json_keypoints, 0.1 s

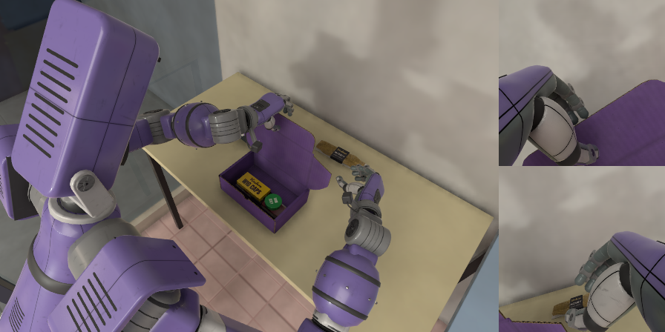R 625 -219 242, 29 81 -50, 96 -24 17, 32, tips 15 23 124, 21 70 125, 4 70 126, -13 71 122. L 608 8 301, 57 3 -82, -82 -3 -58, 36, tips 15 -21 125, 21 -72 125, 4 -72 125, -13 -73 122. Base. Camera 102 -414 893, 42 47 -77, 73 -68 -2
{"right": {"points": [589.7, -316.6, 302.4, 600.3, -212.6, 237.9, 650.0, -225.3, 246.5], "thumb": [15.1, 23.2, 124.2], "index": [21.1, 70.4, 125.2], "middle": [3.7, 70.1, 125.5], "ring": [-12.7, 70.7, 121.7]}, "left": {"points": [539.1, 4.9, 399.5, 585.2, 7.3, 285.2, 630.9, 9.2, 317.4], "thumb": [14.9, -21.2, 124.7], "index": [21.2, -71.9, 125.2], "middle": [3.8, -72.4, 125.0], "ring": [-12.5, -72.8, 122.0]}, "base": [0.0, 0.0, 0.000]}

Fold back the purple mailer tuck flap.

{"right": {"points": [589.7, -316.9, 302.3, 600.2, -212.9, 237.8, 650.0, -225.6, 246.5], "thumb": [14.3, 23.4, 124.2], "index": [21.1, 70.6, 125.2], "ring": [-12.7, 71.4, 121.7]}, "left": {"points": [540.3, 5.5, 396.9, 586.6, 7.8, 282.8, 632.1, 9.8, 314.8], "thumb": [14.9, -21.3, 124.7], "index": [21.2, -71.8, 125.7], "ring": [-12.6, -72.7, 122.0]}, "base": [0.0, 0.1, 0.000]}
